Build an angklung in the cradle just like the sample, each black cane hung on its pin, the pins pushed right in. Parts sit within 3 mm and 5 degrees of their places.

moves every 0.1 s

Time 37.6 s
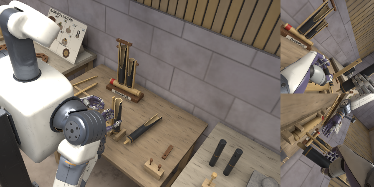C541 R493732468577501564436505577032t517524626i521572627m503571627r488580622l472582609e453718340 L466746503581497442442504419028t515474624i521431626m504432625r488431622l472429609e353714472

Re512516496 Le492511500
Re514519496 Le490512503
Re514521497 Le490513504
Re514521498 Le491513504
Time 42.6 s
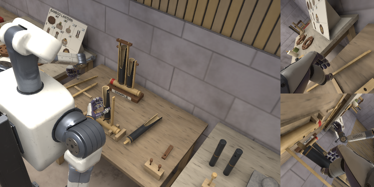C541 R476737494576498564436513576032t517524626i521572627m503571627r488580622l472582609e461737364 L415763590500600499565500424023t515472625i521434625m504434625r488434622l472431609e375681519

R501510499e504500499
R501511499e506501500
R502512499500501501500e503500500
R502513499e498500499
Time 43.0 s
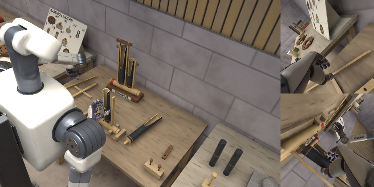C541 R477742494577498564437512576032t517524626i521572627m503571627r488580622l472582609e462737363 L415763590500600500565500424023t515472625i521434625m504434625r488434622l472431609e375681519

R501513499501501501500e500500500
R501513499501501501500e502500500
hold
R501503500
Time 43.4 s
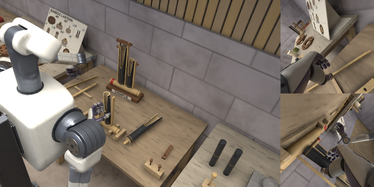C541 R477746493578499563437511577032t517524626i521572627m503571627r488580622l472582609e462737363 L415763590500600500565500424023t515472625i521434625m504434625r488434622l472431609e375681519

R500501500
hold
hold
Rt498503499i500494499m500494498
Rt501500500i501500500m500499500
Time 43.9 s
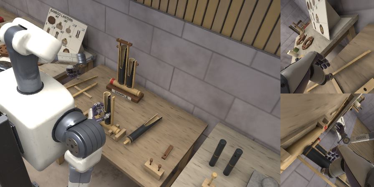C541 R477746493578499563437511577034t516522626i521571627m503570627r488580622l472582609e462737363 L415763590500600500565500424023t515472625i521434625m504434625r488434622l472431609e375681519

Rt500498500i500502500m500502500r500502500l500502500
Rt500498500i500505500m500505500r500505500l500505500
Rt500492499i499509499m500510499r500511500l500509499
Rt499491498m501509499r500508500l501505500
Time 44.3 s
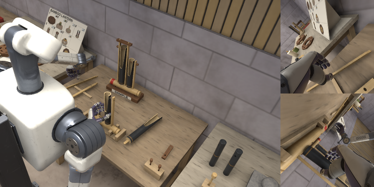C541 R477746493578499563437511577041t517520626i521576627m503575627r488585622l472588609e462737363 L415763590500600500565500424023t515472625i521434625m504434625r488434622l472431609e375681519

Ri500502499m501503499r500502500l500501500
Rt498493498r500495500l500495501
Rt498494499i500497500m500497499r500491500l500493500
R500500499r500490500l500492500e506501501
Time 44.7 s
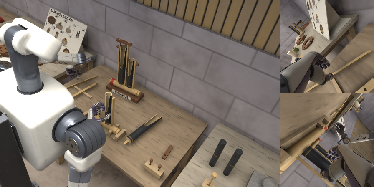C541 R477747493577499563437511577046t516517623i521578626m504578625r488583622l473584609e462737363 L415763590500600499565500424023t515472625i521434625m504434625r488434622l472431609e375681519

R499500499t498494500e510502501
R498500498l500497500e512502501
R498499497t499496501e510501500
R497499495e510500498
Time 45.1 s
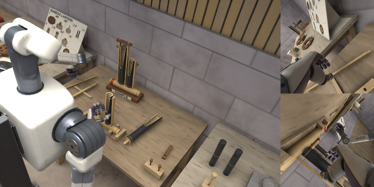C541 R476746493578499563437511577049t514514624i521577626m504578625r488578622l473580609e466738363 L415763590500600500565500424023t515472625i521434625m504434625r488434622l472431609e375681519

R496500494t500498501e509500497
R495500494t500501500e509500497
R493499491t501504500e506500494
R491496486t501504500
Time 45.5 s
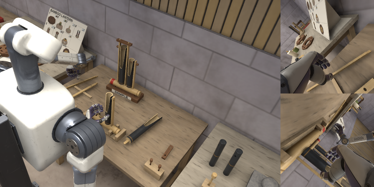C541 R474746490578499563437511577048t514514624i521577626m504578625r488578622l473580609e469738362 L415763590500600499565500424023t515472625i521434625m504434625r488434622l472431609e375681519

R488494479
R487490473
R486487470
R486487469
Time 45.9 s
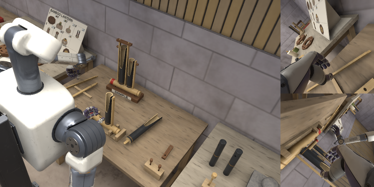C541 R468742479577499563437511577047t515516624i521577626m504578625r488578622l473580609e467736353 L415763590500600500565500424023t515472625i521434625m504434625r488434622l472431609e375681519

R487488473
R489491479
R494494487
hold
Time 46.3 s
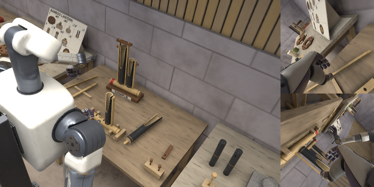C541 R464739472578499563437511577047t515516624i521577626m504578625r488578622l473580609e465734345 L415763590500600500565500424023t515472625i521434625m504434625r488434622l472431609e375681519

hold
hold
L500511501500499500500
L500522501e513509499
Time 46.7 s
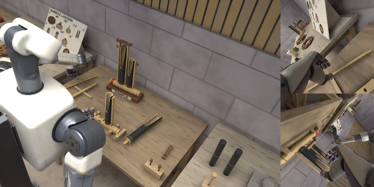C541 R464739472578499563437511577047t515516624i521577626m504578625r488578622l473580609e465734345 L415764590500600500566500425023t515472625i521434625m504434625r488434622l472431609e375682519

L501529500500499500500e516512497
R500500500 L501526500501499500500
L501522500
L500516500
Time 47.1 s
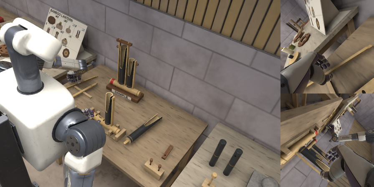C541 R464739472578499563437511577047t515516624i521577626m504578625r488578622l473580609e465734345 L415774590500600500567500425023t515472625i521434625m504434625r488434622l472431609e381686518

L500513500
L500511500
hold
hold
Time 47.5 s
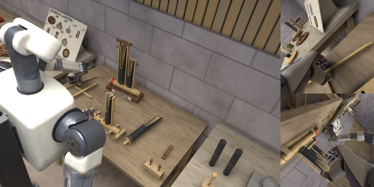C541 R464739472578499563437511577047t515516624i521577626m504578625r488578622l473580609e465734345 L415778590500600500567500425023t515472625i521434625m504434625r488434622l472431609e384689517

L500500500
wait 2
Lt501490500i500508500m500509501r500506500l500509500
hold
Li500508500m500509500l501509500
Li500505500
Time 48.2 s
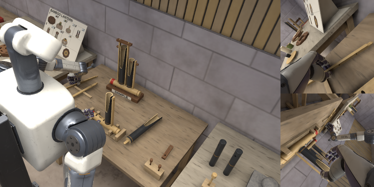C541 R464739472578499563437511577047t515516624i521577626m504578625r488578622l473580609e465734345 L415778590500600500567500425007t516464625i521442626m504442626r488439622l472440609e384689517

Lt500498500m500503499
Lt500496499m500504498
Lt500495498i500503499m501505497
Lt499493497i500504498m501506496
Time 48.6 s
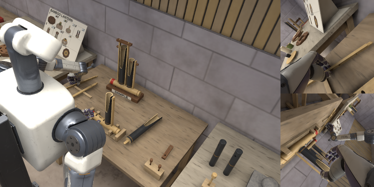C541 R464739472578499563437511577047t515516624i521577626m504578625r488578622l473580609e465734345 L415778590500600500567500425005t516464625i521443626m504444626r488440622l473442609e384689517

Lt499492497i500505498m501506496
Lt499491497i500505497
hold
hold
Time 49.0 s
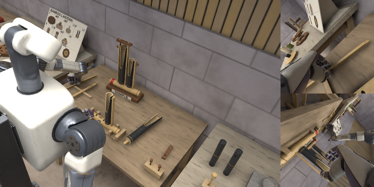C541 R464739472578499563437511577047t515516624i521577626m504578625r488578622l473580609e465734345 L415778590500600500567500425004t516464624i521444625m505445624r488440622l473442609e384689517

L500494500
L500487500
L499480500
L500477500
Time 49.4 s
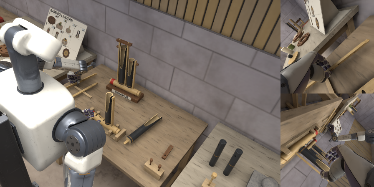C541 R464739472578499563437511577047t515516624i521577626m504578625r488578622l473580609e465734345 L415775590500600500567500425004t516464624i521444624m505445624r488440622l473442609e381687517

L500480500
L500486500
L500492500
hold
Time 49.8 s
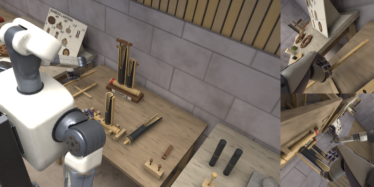C541 R464739472578499563437511577047t515516624i521577626m504578625r488578622l473580609e465734345 L415768590500600500567500425004t516464624i521444624m505445624r488440622l473442609e378684519

hold
hold
L498502494495499495500
L496503488491498490500
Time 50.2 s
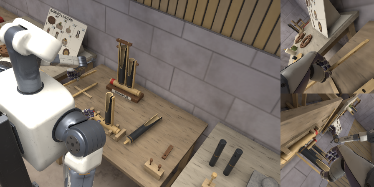C541 R464739472578499563437511577047t515516624i521577626m504578625r488578622l473580609e465734345 L415768589502600498567497426004t516464624i521444624m505445624r488440622l473442609e377684519

L494504484489497487500e478495498
L495504483488498486500e478495498
L494504483488498486500
L495504482487497486500
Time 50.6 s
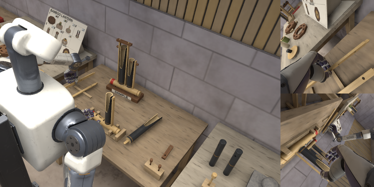C541 R464739472578499563437511577047t515516624i521577626m504578625r488578622l473580609e465734345 L413770583520597483567474430004t516464624i521444624m505445624r488440622l473442609e368682518

L495504482487497486500
L495505482487497485500
L494505482488497485500
L494505483488497486500
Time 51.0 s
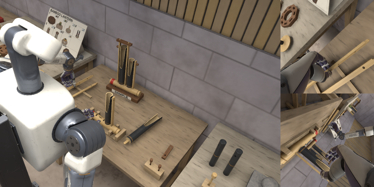C541 R464739472578499563437511577047t515516624i521577626m504578625r488578622l473580609e465734345 L412771575538587467562450440004t516464624i521444624m505445624r488440622l473442609e361683516

L495507483488498486500
L496509485489498488500
L497511490493499492500
L499511495497499496500
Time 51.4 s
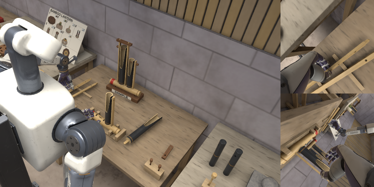C541 R464739472578499563437511577047t515516624i521577626m504578625r488578622l473580609e465734345 L411774569551575458555434449004t516464624i521444624m505445624r488440622l473442609e358686514

L500508498
hold
L499500500500500500500
L499500500
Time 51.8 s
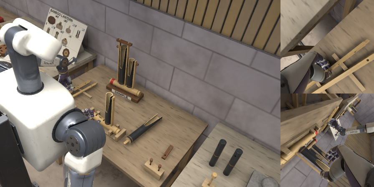C541 R464739472578499563437511577047t515516624i521577626m504578625r488578622l473580609e465734345 L411776568553573457554432451004t516464624i521444624m505445624r488440622l473442609e358687513

hold
Lt499499500i500500501m500499501
Lt500501500i500501500m500501500
Lt500502500i500498500m500498500r500498500l500498500
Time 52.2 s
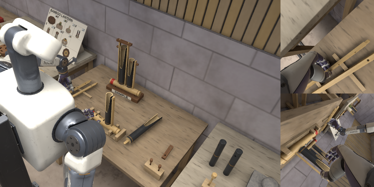C541 R464739472578499563437511577047t515516624i521577626m504578625r488578622l473580609e465734345 L410776568553573457554432451006t515465625i521443625m505444625r488440622l473442609e358687513

Lt500504499i500496499m500496499r500495500l500495500
Lt500509500i500489500m500490500r500491500l500492500
Lm500490501r500494500l500492500
Ll500492500
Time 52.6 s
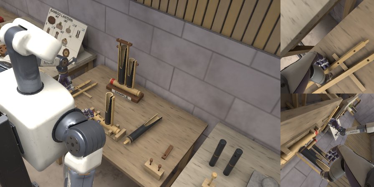C541 R464739472578499563437511577047t515516624i521577626m504578625r488578622l473580609e465734345 L410776568553573457554432451018t515470624i521437625m505438624r488433622l473436609e358687513

Lm499494502
Lm499494502
Lm499493502
L498500501m499493501
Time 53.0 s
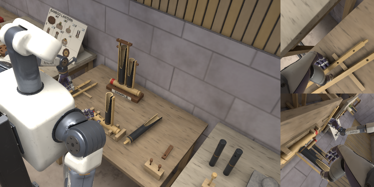C541 R464739472578499563437511577047t515516624i521577626m504578625r488578622l473580609e465734345 L411776568553573457554432450025t515474625i521433625m504436625r488432622l473430609e358687513

L496497502m500492501
L493494505
L491489507m500495501
L492485507502500503500m500500501
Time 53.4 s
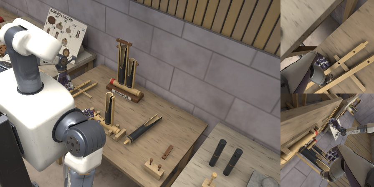C541 R464739472578499563437511577047t515516624i521577626m504578625r488578622l473580609e465734345 L408774570552573457554432451029t515475625i521433625m504428626r488432622l473430609e357686513

L495483503505499508500m500503500
L499485499508499513500m500504499e491482502
L502487495510498515500e492483502
L504489494512498516500
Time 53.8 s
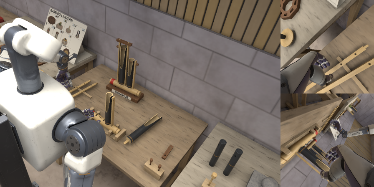C541 R464739472578499563437511577047t515516624i521577626m504578625r488578622l473580609e465734345 L407768571542584466564446445028t515475625i521433625m504431625r488432622l473430609e354680514

L505491494511498516500
L505490494511499516500
L505490494511499516500
L505491494511498517500
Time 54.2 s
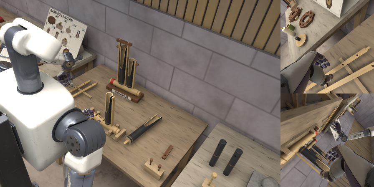C541 R464739472578499563437511577047t515516624i521577626m504578625r488578622l473580609e465734345 L408764569523596481574470440028t515475625i521433625m504432625r488432622l473430609e355678515

L506491494511498517500
L505492494511498515500
L505493496509499513500
L503496497506499509500
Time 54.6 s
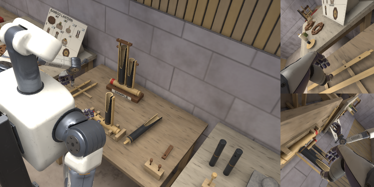C541 R464739472578499563437511577047t515516624i521577626m504578625r488578622l473580609e465734345 L409761567506600496579493439028t515475625i521433625m504432625r488432622l473430609e360679517

L502498498
hold
L499500500500500500500
hold
L500502500
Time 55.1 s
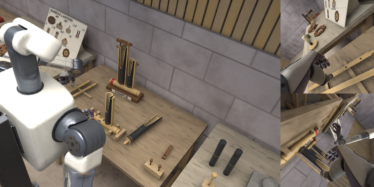C541 R464739472578499563437511577047t515516624i521577626m504578625r488578622l473580609e465734345 L409760567500600500580500439028t515475625i521433625m504432625r488432622l473430609e361679517

L500512499500501500500
L500522499
L500528499500501501500
L500528500e511510499
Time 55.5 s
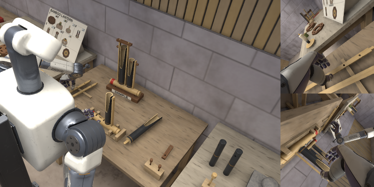C541 R464739472578499563437511577047t515516624i521577626m504578625r488578622l473580609e465734345 L409769567499600500579500438028t515475625i521433625m504432625r488432622l473430609e363682517

L500523499500501500500
L500517500
L500513500
L500511500
